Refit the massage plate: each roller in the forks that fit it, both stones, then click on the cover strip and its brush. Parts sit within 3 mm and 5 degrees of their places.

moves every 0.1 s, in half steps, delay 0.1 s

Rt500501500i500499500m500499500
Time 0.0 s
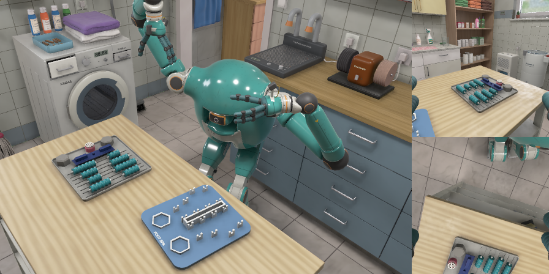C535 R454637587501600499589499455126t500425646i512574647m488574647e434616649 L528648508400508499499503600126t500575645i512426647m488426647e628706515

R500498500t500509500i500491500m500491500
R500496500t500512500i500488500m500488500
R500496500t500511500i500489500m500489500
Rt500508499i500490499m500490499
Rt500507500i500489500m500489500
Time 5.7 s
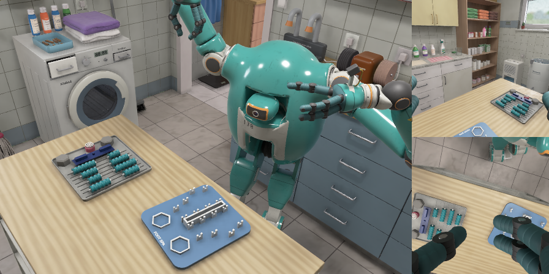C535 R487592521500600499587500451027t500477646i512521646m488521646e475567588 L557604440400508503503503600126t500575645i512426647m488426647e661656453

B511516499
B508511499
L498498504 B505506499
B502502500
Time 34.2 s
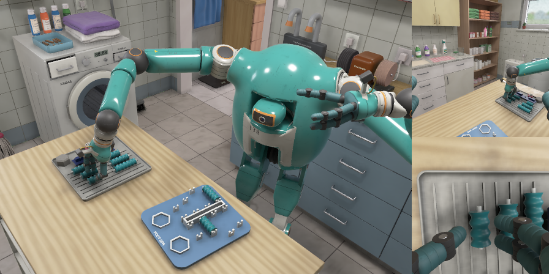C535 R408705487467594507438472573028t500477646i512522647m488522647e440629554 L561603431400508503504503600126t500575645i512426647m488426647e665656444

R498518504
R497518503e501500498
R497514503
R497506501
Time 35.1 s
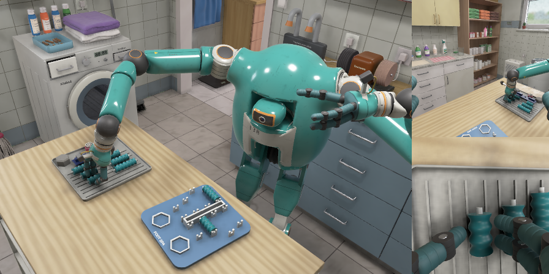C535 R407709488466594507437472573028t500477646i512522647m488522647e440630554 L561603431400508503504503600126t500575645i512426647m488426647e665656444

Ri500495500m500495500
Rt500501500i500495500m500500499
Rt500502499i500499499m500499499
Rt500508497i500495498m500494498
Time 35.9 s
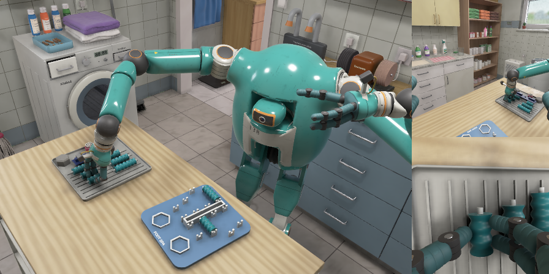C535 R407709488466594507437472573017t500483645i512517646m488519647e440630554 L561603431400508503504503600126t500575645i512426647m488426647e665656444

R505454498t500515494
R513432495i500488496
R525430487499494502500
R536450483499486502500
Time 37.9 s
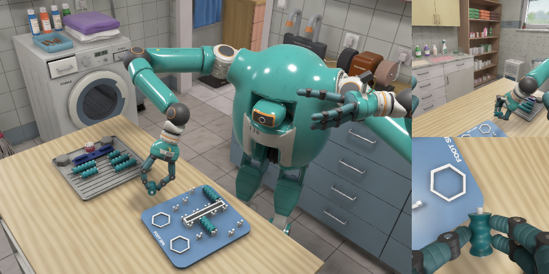C535 R465692459469586460409461486019t500482645i512517646m488519647e443624544 L561603431400508503504503600126t500575645i512426647m488426647e665656444

R568502467497464507500
R566500466497462507500e516500465
R560506470498466505500
R546514477497472503500
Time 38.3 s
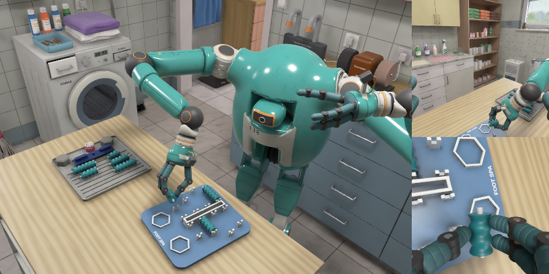C535 R481693450478584450419456461019t500482645i512517646m488519647e446625535 L561603431400507503504504600126t500575645i512426647m488426647e665656444

R531528485499482502500
R515532491
R508530497
hold
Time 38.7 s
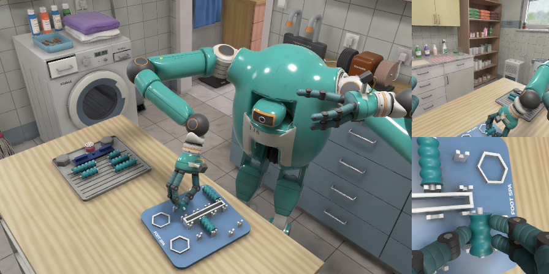C535 R485698448482583448423455455019t500482645i512517646m488519647e447629532 L561604431400508503504503600126t500575645i512426647m488426647e665656444

hold
hold
hold
R497506501499498502500
R495510502499496502500
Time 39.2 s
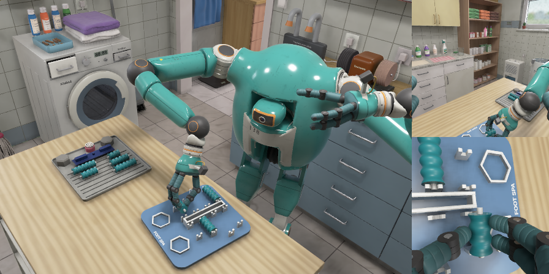C535 R486700448482583447423454455019t500482645i512517646m488519647e448630532 L561603431400508503504503600126t500575645i512426647m488426647e665656444

R496510505
R498508505
R499512502503500503500
R501512498506500505500
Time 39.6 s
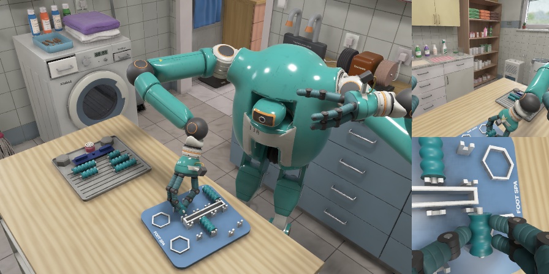C535 R485702449482583447424454454019t500482645i512517646m488519647e447631533 L561603431400508503504503600126t500575645i512426647m488426647e665656444

R502514496508500506500
R502514496510500507500
R503514497512500508500
R503512497509500509500
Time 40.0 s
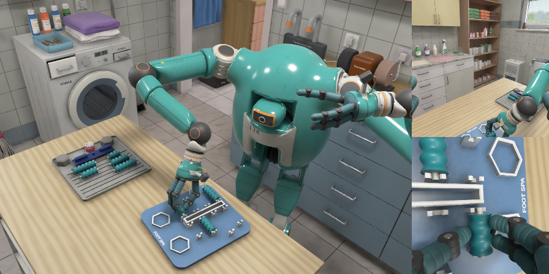C535 R485705448478586453426454450019t500482645i512517646m488519647e449632529 L561603431400508503504503600126t500575645i512426647m488426647e665656444

R503508497506500505500
hold
hold
hold
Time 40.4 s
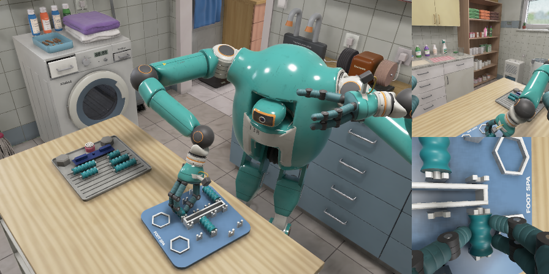C535 R486706448475587457428454449019t500482645i512517646m488519647e451632525 L561603431400508503504503600126t500575645i512426647m488426647e665656444

Rt500503499i500498499m500497499
Rt500500499i500499500m500499500
Rt500499500i500502500m500502500
Rt500497500i500503500m500503500
Rt500496500i500504500m500504500
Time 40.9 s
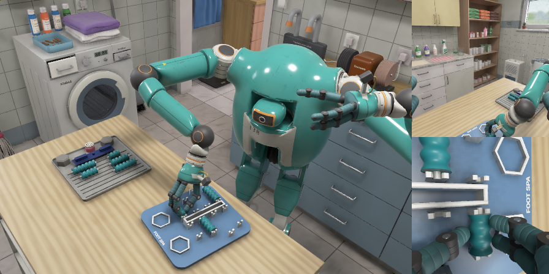C535 R486706448475587456428454449021t500480645i512518647m488520647e451632525 L561603431400508503504503600126t500575645i512426647m488426647e665656444

Rt500497500
Rt500498500i500503500m500501500
hold
R503490503
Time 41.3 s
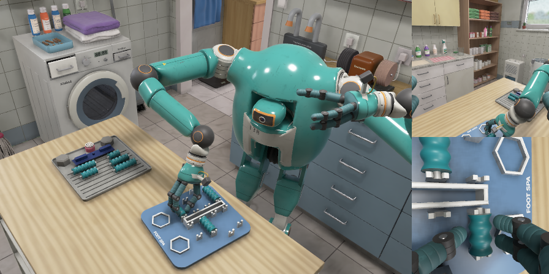C535 R486706448475587456428454449028t500477645i512522647m488523647e451632525 L561603431400508503504503600126t500575645i512426647m488426647e665656444

R511472509
R512452523
R501436542500502500500
R490442546498510499500
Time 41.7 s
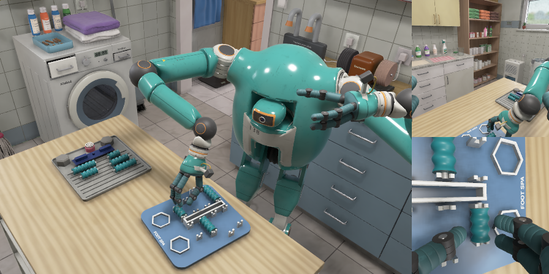C535 R487697453475586456428453449029t500477645i512523647m488523647e449626529 L561603431400507503504503600126t500575645i512426647m488426647e665656444

R485468537500524496500e492474518
R478490530501536494500
R466496531500540496500
R458496536500538496500
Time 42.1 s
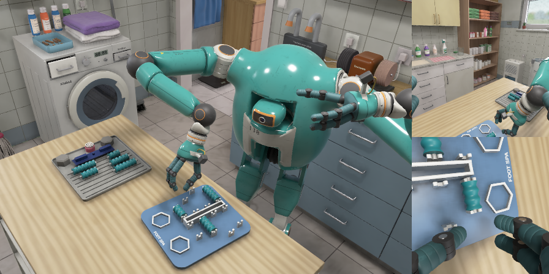C535 R483692460470587461418456464029t500477645i512523647m488523647e448623532 L561604431400508503504503600126t500575645i512426647m488426647e665656444

R452500542501538494500
R448502547499540493500
R446500546498538495500
R447500544500538496500
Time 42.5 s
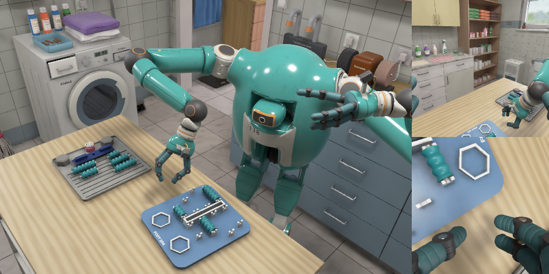C535 R471692471463589472409460494029t500477645i512523647m488523647e444623541 L561603431400508503504503600126t500575645i512426647m488426647e665656444

R449500545501538494500
R449500545501538494500
R449500545500538496500
R447500544500538496500e492490542
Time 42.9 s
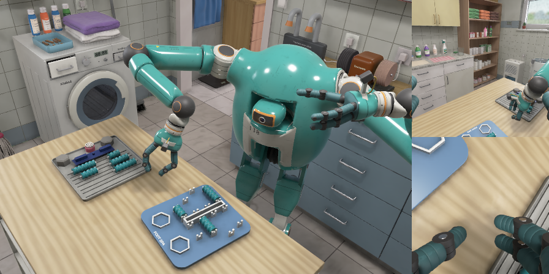C535 R460692481461590483409464520029t500477645i512523647m488523647e441622551 L561603431400508503504503600126t500575645i512426647m488426647e665656444

R447500544501538494500e494486543
R447498544498538495500
R449500545498538495500
R449500545501540494500
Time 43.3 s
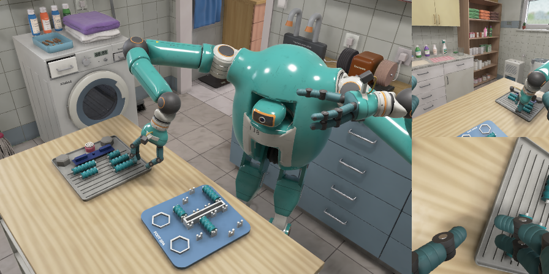C535 R450692490461592492416468543029t500477645i512523647m488523647e440620558 L561603431400508503504503600126t500575645i512426647m488426647e665656444

R450500543501538494500
R458502536500538496500
R468504527500538496500
R468518527500530496500
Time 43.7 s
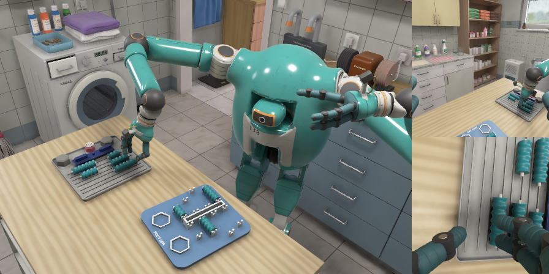C535 R440692499464593503431471566029t500477645i512523647m488523647e440619566 L561603431400508503504503600126t500575645i512426647m488426647e665656444

R460540535499516497500
R462552535500506500500
R474546523
R489532510500500500500
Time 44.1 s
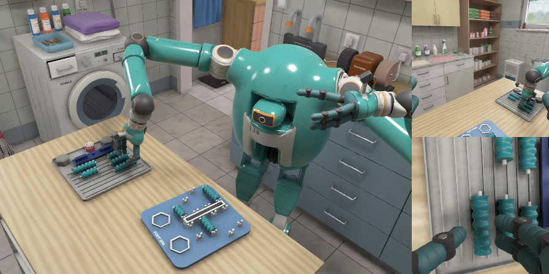C535 R432702506466594507438472573029t500477645i512523647m488523647e440622571 L561603432400508503504503600126t500575645i512426647m488426647e665656444

R497514503
hold
hold
R502506501
R501514503
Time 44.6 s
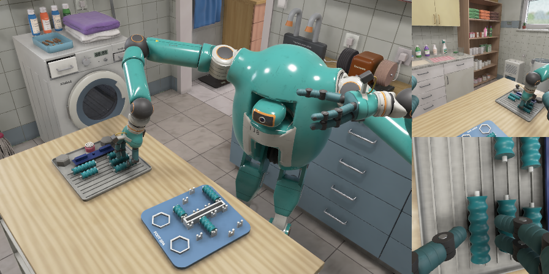C535 R431704507466594507438472573029t500477645i512523647m488523647e440622572 L561603431400508503504503600126t500575645i512426647m488426647e665656444

R501518503500498500500
R499518502
R498518504
R496516505
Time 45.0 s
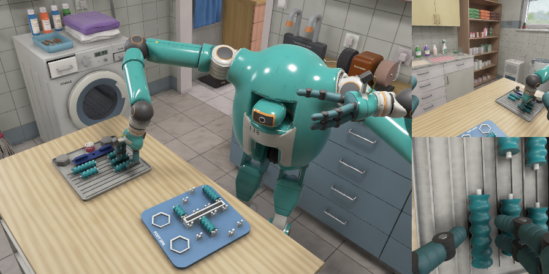C535 R431708507466594507437472573029t500477645i512523647m488523647e439624571 L561603431400508503504503600126t500575645i512426647m488426647e665656444

R497510503
hold
R500502500
hold
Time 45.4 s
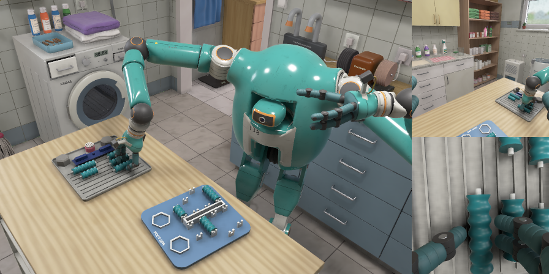C535 R431709508466594507437472573029t500477645i512523647m488523647e439624572 L561603431400508503504503600126t500575645i512426647m488426647e665656444

Rt500504500i500496500m500495500
Rt500505500i500495500
Rt500505500i500495500m500495500
Rt500501500i500495500m500499500
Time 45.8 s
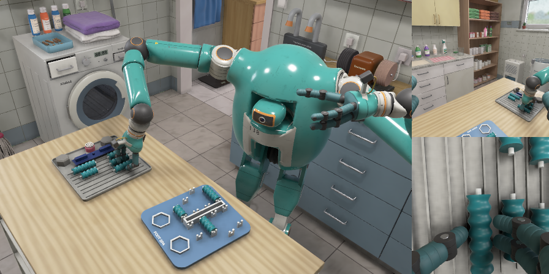C535 R431710508466594507437472573023t500479646i512520647m488520647e439624572 L561603431400508503504503600126t500575645i512426647m488426647e665656444

Ri500495500
Rt500505498i500497499m500496498
Rt500512496i500494497m500491497
Rt500517493i500490495m500487495
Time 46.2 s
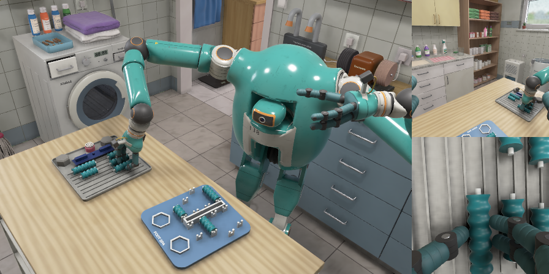C535 R431709508466594507437472573021t500480646i512517647m488519647e439624572 L561603431400508503504503600126t500575645i512426647m488426647e665656444

R500498500t500517493i500489495
R500484500i500488496m500487496e502486501
R503464499t500515494
R510440493
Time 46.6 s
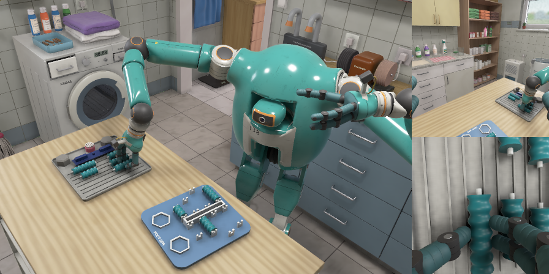C535 R431708508466594507437472573018t500482645i512517646m488519646e440623572 L561603431400508503504503600126t500575645i512426647m488426647e665656444

R516428490
R527438479500492500500
R541458468499482502500
R553478460500472504500
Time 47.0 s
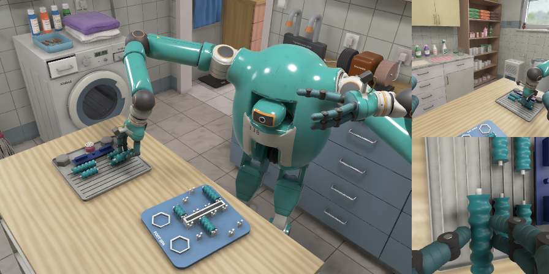C535 R434695505466594505436473572018t500482645i512517646m488519647e440619572 L561603431400508503504503600126t500575645i512426647m488426647e665656444

R560492455500464504500
R568498447498462504500
R574500443498464504500e503504440
R577500441498462504500
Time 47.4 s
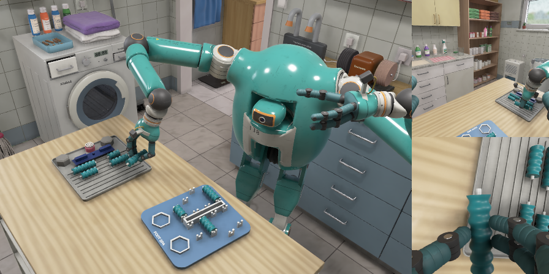C535 R447692495463593496421471554018t500482645i512517646m488519647e440620564 L561603431400508503504503600126t500575645i512426647m488426647e665656444

R578500439498462504500
R577500441498462504500
R577500441498462504500
R577500441497464503500
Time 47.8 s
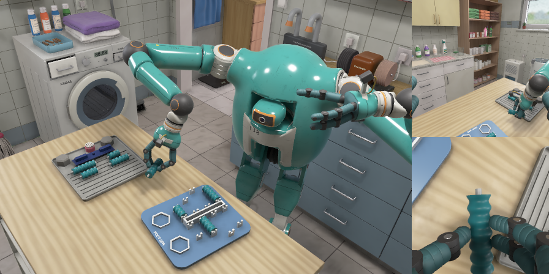C535 R466692480463591483409468527018t500482645i512517646m488519647e443622545 L561603431400508503504503600126t500575645i512426647m488426647e665656444

R578500439497462503500e528506429
R578502439498462504500e530502430
R576500440498462504500
R577502441498462504500
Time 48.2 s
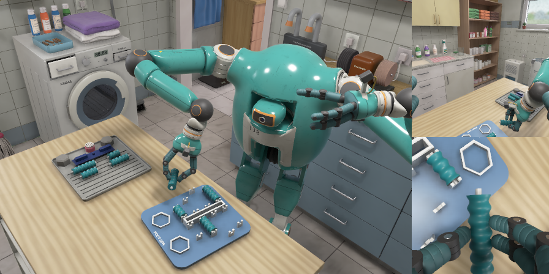C535 R481692468467590473406466504018t500482645i512517646m488519647e447623533 L561603431400508503504504600126t500575645i512426647m488426647e665656444

R576498440498462504500
R577500441498462504500
R577500442498464504500
R577500441497462503500
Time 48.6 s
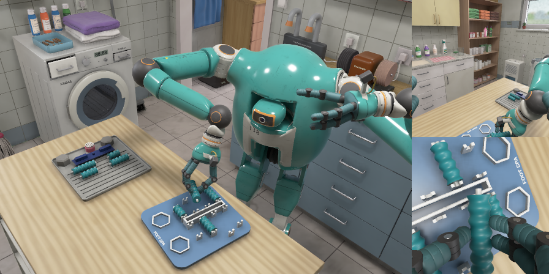C535 R498692454473589464410463478018t500482645i512517646m488519647e455625519 L561603431400508503504503600126t500575645i512426647m488426647e665656444

R573502441497464503500
R562508451499468502500
R547516464499474502500
R527526479499486502500
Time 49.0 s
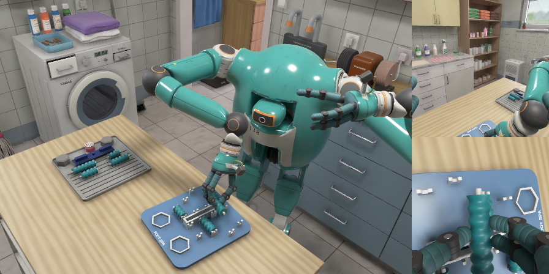C535 R514693442482588456420461455018t500482645i512517646m488519647e464627509 L561603431400508503504503600126t500575645i512426647m488426647e665656444

R513532491
R503522497
R500508500498500499500
hold
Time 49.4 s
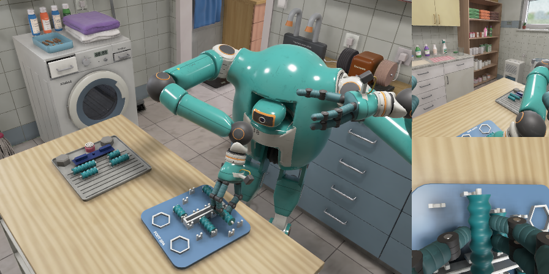C535 R518698439483588455423460450018t500482645i512517646m488519647e467630506 L561603431400508503504503600126t500575645i512426647m488426647e665656444

hold
R502510496
R501518494
R499516497
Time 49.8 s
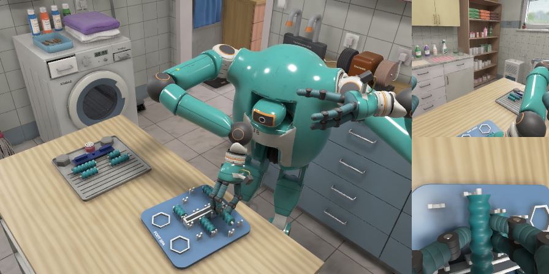C535 R518699438484588454423460451018t500482645i512517646m488519647e467631506 L561603431400508503504503600126t500575645i512426647m488426647e665656444

R497512503
R498512504
R499512502502500501500
R501512498505500502500
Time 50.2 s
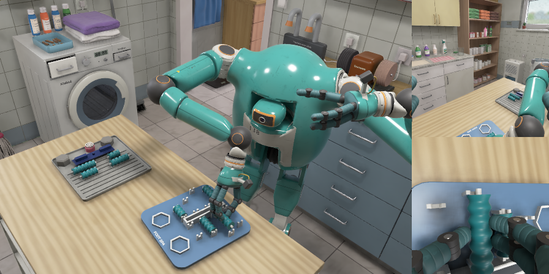C535 R518702439484588454423460450018t500482645i512517646m488519647e467633506 L561603431400508503504503600126t500575645i512426647m488426647e665656444

R501514498506500505500
R502514496505500504500
R503514497505500502500m500486495
R501510498504500502500
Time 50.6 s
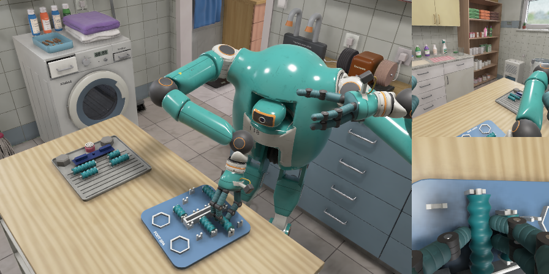C535 R518705438481589458424460449018t500482645i512517646m488519647e469634504 L561603431400508503504503600126t500575645i512426647m488426647e665656444

hold
hold
hold
Rt500507498i500494498m500493498
Rt500499500i500499500m500499500
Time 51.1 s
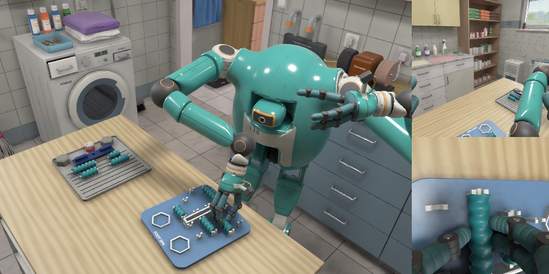C535 R518706438481589459424460448018t500482645i512517646m488519647e470634504 L561603431400508503504503600126t500575645i512426647m488426647e665656444

Rt500499500i500502500m500502500
Rt500498500i500503500m500503500
Rt500498500i500503500m500503500
hold
Ri500502500
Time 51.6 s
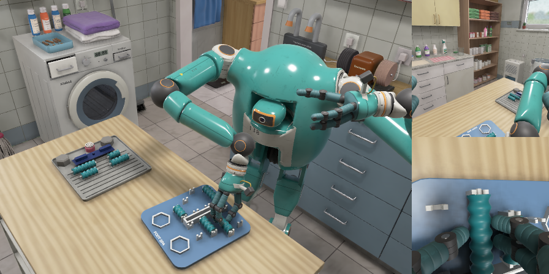C535 R518706438481589459424460448024t500479645i512520647m488521647e470634504 L561603431400508503504503600126t500575645i512426647m488426647e665656444

Rt500499500i500502500
R505490504t500498500
R509470509
R506450520i500501500e493462506
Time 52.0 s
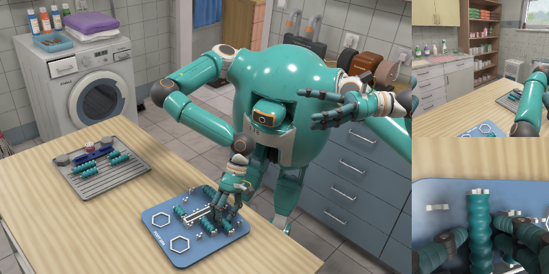C535 R519705438481589459424460448028t500477645i512522647m488522647e470633504 L561603431400508503504503600126t500575645i512426647m488426647e665656444

R493436541
R478442545500508500500
R469466539501524498500
R454490538502536496500
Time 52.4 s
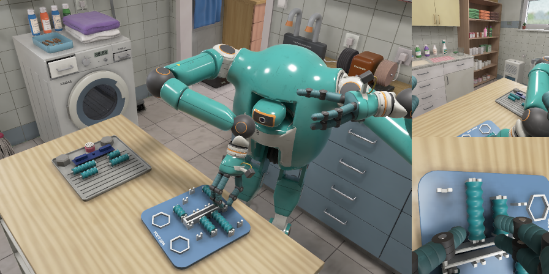C535 R517693445480589459423460450029t500476645i512523647m488522647e466625507 L561603431400507503504503600126t500575645i512426647m488426647e665656444

R432498548500540496500
R418500560500538496500
R414500564500538496500
R412500563501538498500
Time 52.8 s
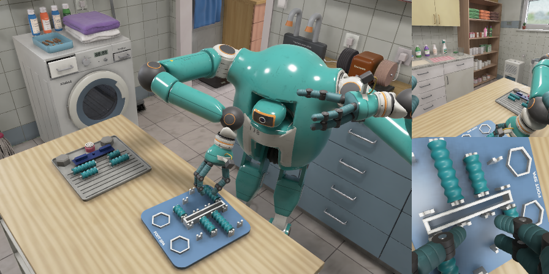C535 R504692456473590466411463473029t500476645i512523647m488522647e458625516 L561604431400507503504503600126t500575645i512426647m488426647e665656444

R413500562501538498500
R415500562502540496500
R415500562500540496500e463486578
R415500562500538496500
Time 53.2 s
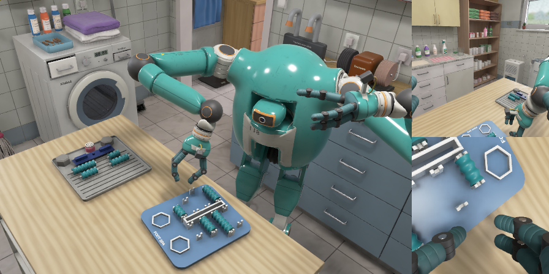C535 R484692470466591475406465500029t500476645i512523647m488522647e448624531 L561603431400507503504503600126t500575645i512426647m488426647e665656444

R413500562502538496500
R413502562502538496500
R413500562499538497500
R415498562499538497500
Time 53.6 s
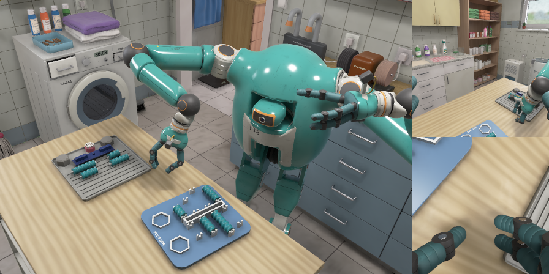C535 R463692486463592487410469530029t500476645i512523647m488522647e441621554 L561603431400508503504503600126t500575645i512426647m488426647e665656444

R415500562502538496500
R413500562502538496500e498484572
R413500562502538496500e503482567
R422500555499538497500e505486553
